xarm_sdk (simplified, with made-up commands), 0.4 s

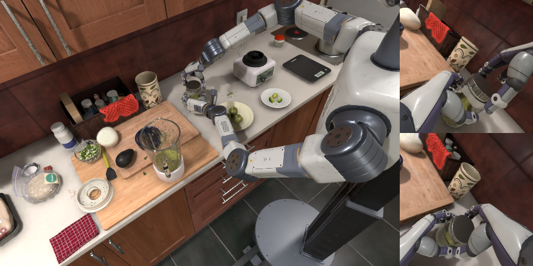R 692 -162 134, -1 0 -100, 100 6 -1, 85, tips 15 -3 124, 24 96 126, 6 97 126, -10 40 66, -22 39 59. L 692 -151 77, 49 -83 -26, -86 -51 -1, 74, tips 15 -3 125, 20 -92 125, 4 -92 125, -12 -91 121, -27 -89 109. Base. Camera 187 625 882, 35 -54 -77, -88 -47 -7
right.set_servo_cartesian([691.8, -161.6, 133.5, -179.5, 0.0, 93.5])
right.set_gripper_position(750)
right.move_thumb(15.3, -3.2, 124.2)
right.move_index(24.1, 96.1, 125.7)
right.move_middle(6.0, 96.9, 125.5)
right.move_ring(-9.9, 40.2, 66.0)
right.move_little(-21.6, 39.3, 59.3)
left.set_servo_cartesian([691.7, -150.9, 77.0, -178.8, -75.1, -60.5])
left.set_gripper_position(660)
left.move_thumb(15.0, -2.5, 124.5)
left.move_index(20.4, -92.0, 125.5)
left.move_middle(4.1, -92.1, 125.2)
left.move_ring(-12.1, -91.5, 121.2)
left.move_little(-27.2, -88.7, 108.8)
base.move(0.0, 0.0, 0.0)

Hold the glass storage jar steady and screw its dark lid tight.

right.set_servo_cartesian([693.2, -160.8, 134.7, -179.8, -0.2, 116.7])
right.set_gripper_position(749)
right.move_thumb(15.2, -3.2, 124.2)
right.move_index(24.1, 96.9, 125.7)
right.move_middle(6.0, 96.7, 125.5)
right.move_ring(-9.9, 40.2, 66.2)
right.move_little(-21.7, 39.3, 59.0)
left.set_servo_cartesian([692.1, -150.4, 76.9, -179.5, -75.1, -59.8])
left.set_gripper_position(526)
left.move_thumb(17.9, -48.4, 116.4)
left.move_index(20.8, -66.3, 123.6)
left.move_middle(4.3, -78.4, 123.2)
left.move_ring(-12.2, -84.6, 121.3)
